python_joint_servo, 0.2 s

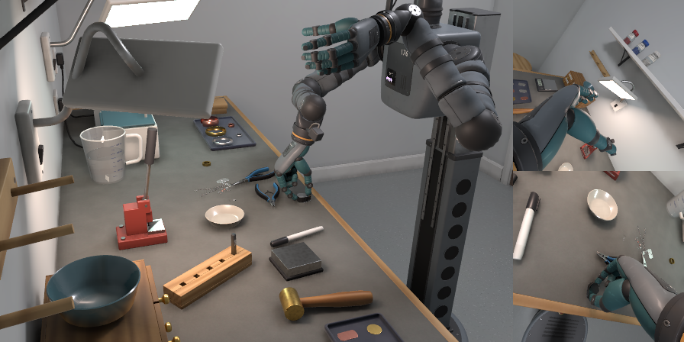R joints 61 0 -74 82 42 -99 86, 414 83 21, -35 10 -93, 91 -22 -36, 12, tips 14 27 125, 15 63 126, 6 44 75, -10 40 66, -22 39 59. L joints 61 60 -18 131 33 -94 136, 491 276 440, 91 -38 -15, -37 -92 10, 96, tips 15 12 123, 21 -106 124, 4 -106 125, -13 -107 122, -28 -104 102. Torso joints 694. Camera 879 1182 617, -28 -87 -41, -95 30 0
right.servo_j([1.059, 0.009, -1.285, 1.436, 0.740, -1.720, 1.501])
right.gripper.move(0.012)
right.move_thumb(0.014, 0.027, 0.125)
right.move_index(0.015, 0.063, 0.126)
right.move_middle(0.006, 0.044, 0.075)
right.move_ring(-0.010, 0.040, 0.066)
right.move_little(-0.022, 0.039, 0.059)
left.servo_j([1.069, 1.040, -0.316, 2.284, 0.569, -1.641, 2.371])
left.gripper.move(0.096)
left.move_thumb(0.015, 0.012, 0.123)
left.move_index(0.021, -0.106, 0.124)
left.move_middle(0.004, -0.106, 0.125)
left.move_ring(-0.013, -0.107, 0.122)
left.move_little(-0.028, -0.104, 0.102)
torso.move(0.694)

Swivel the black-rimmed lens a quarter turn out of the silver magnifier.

right.servo_j([1.053, 0.004, -1.286, 1.410, 0.749, -1.711, 1.487])
right.gripper.move(0.000)
right.move_thumb(0.015, 0.031, 0.124)
right.move_index(0.015, 0.060, 0.125)
right.move_middle(0.006, 0.044, 0.074)
right.move_little(-0.021, 0.039, 0.059)
left.servo_j([1.072, 1.039, -0.317, 2.282, 0.570, -1.642, 2.369])
